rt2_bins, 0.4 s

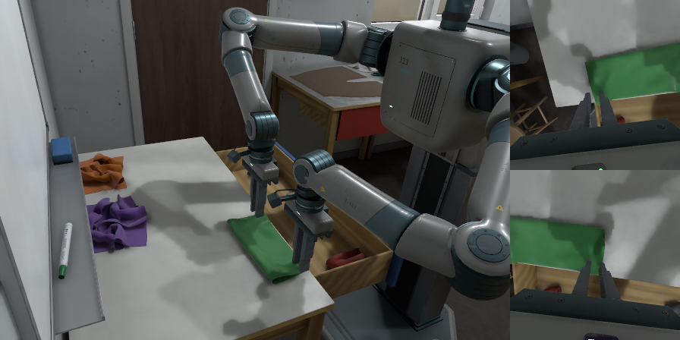R 527 -98 813, 0 0 -100, 1 -100 0, 20. L 523 137 813, 0 0 -100, 0 -100 0, 20. Base. Camera 961 721 1469, -40 -77 -49, -90 43 5

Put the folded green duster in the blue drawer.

0 128 128 133 128 128 128 215 128 128 132 128 128 128 216 128 128 128
